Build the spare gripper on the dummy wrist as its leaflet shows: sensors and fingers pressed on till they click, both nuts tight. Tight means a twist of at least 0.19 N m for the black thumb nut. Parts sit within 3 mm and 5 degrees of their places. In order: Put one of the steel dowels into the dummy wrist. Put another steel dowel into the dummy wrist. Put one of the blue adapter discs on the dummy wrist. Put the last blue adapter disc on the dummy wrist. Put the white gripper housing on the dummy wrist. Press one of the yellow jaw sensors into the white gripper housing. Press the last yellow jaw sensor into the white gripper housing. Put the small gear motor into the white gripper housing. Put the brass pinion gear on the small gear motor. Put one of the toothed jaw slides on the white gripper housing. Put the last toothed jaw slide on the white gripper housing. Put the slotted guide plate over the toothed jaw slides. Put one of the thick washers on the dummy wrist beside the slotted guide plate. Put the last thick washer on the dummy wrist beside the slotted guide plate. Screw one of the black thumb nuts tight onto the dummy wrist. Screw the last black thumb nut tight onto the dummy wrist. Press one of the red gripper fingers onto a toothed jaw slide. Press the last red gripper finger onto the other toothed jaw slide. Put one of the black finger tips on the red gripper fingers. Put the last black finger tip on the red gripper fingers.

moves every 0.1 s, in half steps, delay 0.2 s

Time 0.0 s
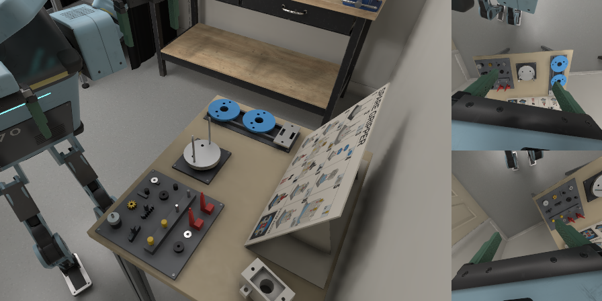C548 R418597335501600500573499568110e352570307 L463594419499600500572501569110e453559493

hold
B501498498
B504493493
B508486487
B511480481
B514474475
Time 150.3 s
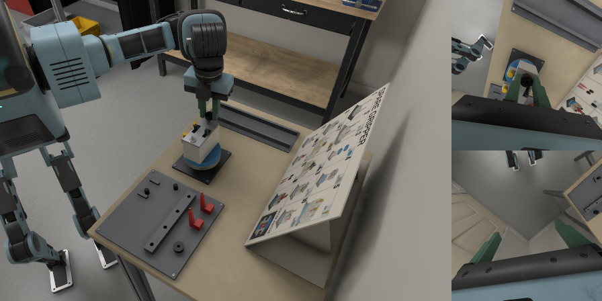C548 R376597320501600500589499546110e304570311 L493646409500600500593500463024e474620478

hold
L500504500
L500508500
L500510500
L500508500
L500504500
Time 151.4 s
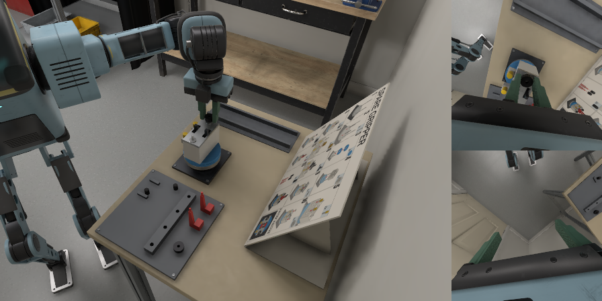C548 R376597320501600500589499546110e304570311 L493647409500600499592500460024e474621479

L500504500500614500500
L500504500500616500500
L500504500500616500500
Re501500502 L500504500500616500500e499496503
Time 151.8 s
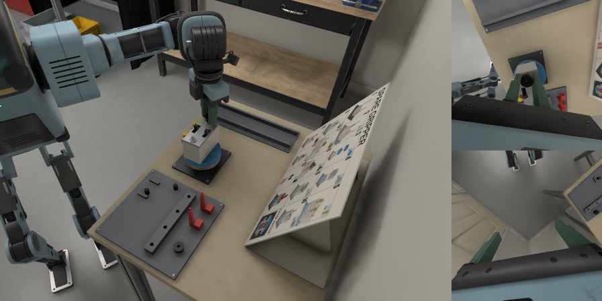C548 R376597320501600500589499546110e304569311 L493647409499600499533499406024e474621479

L500504500500616500500
L500504500500616500500
L500504500500616500500
L500504500500616500500
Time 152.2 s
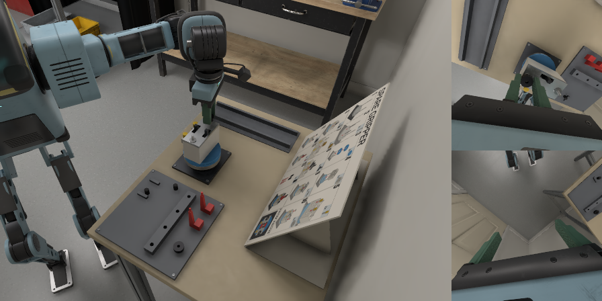C548 R376597320501600500589499546110e304569311 L493647409499600499451499413024e474620479

L500504500500616500500
L500504500500616500500
L499504498500616500500e501498502
L499504498500616500500
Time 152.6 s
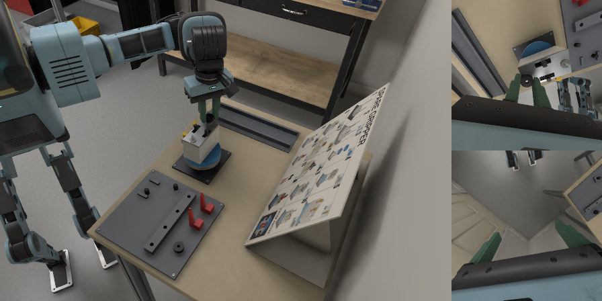C548 R376597320501600500589499546110e304569311 L493647409499600499402499479024e474621479

L499504498500616500500
L500504500500616500500
L500504500500616500500
Re501500502 L499504498500616500500e497496503
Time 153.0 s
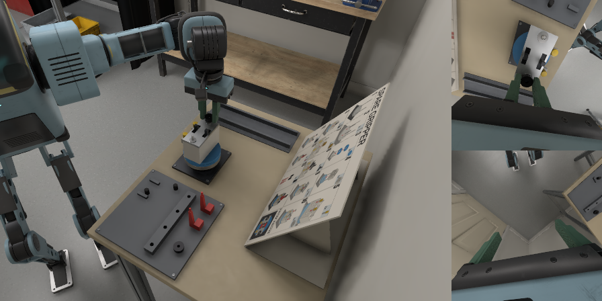C548 R376597320501600500589499546110e304569311 L493647409499600500420499559024e474621478

L499506498500616500500
L499506498500616500500
L500506500500616500500
L500506500500618500500
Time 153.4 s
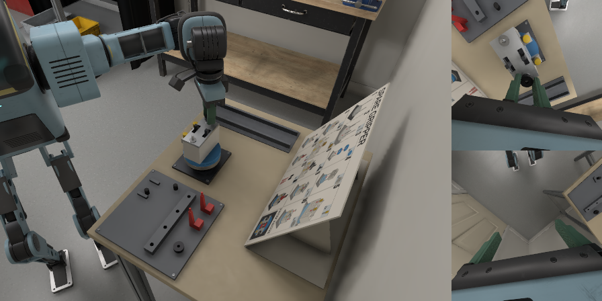C548 R376597320501600500589499546110e304569311 L493647409499600500491500600024e474621478

L500506500500616500500
L500506500500616500500
Re498500501 L500506500500608500500e499496503
L500506500500570500500
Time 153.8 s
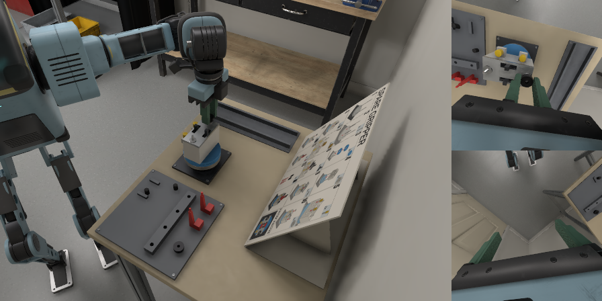C548 R376597320501600500589499546110e304569311 L493647409500600499569501572024e474622478

hold
hold
hold
L500506500501452502510
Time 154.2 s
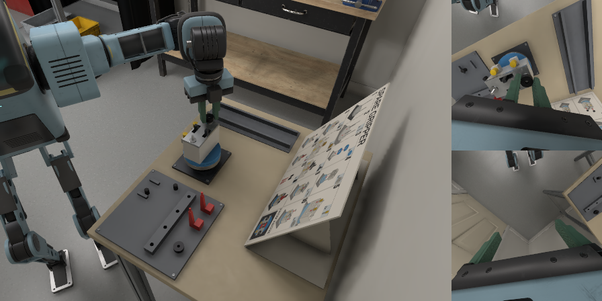C548 R376597320501600500589499546110e304569311 L493647409500600499592501539024e474621479

L500506500501402502508
L500504500500382500500
L500498500500382500500
L498498501500380500500e501496502
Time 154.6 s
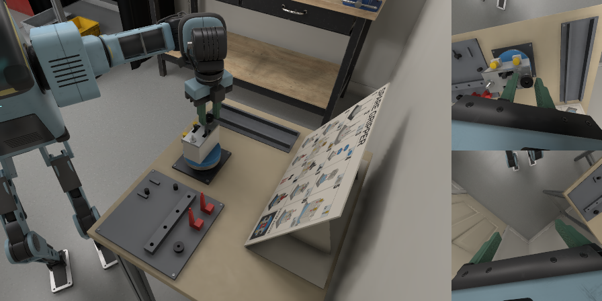C548 R376597320501600500589499546110e304569311 L493648409499600499566501576032e474621479

Re501504497 L500500500500380500500
L500500500500380500500
L500500500500380500500e501498502
L499500498500382500500
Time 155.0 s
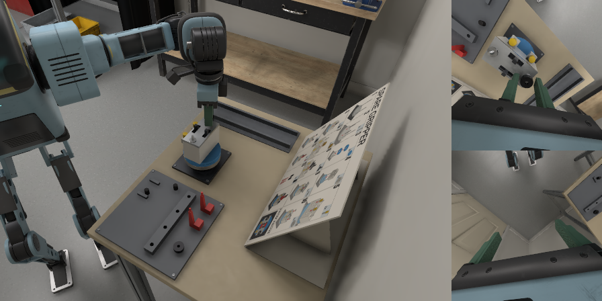C548 R376598320501600500589499546110e304570311 L493648409499600499483500599032e474622479

L500502500500382500500
L500500500500380500500
L500498500500380500500
Re501500502 L500500500500380500500e499494503
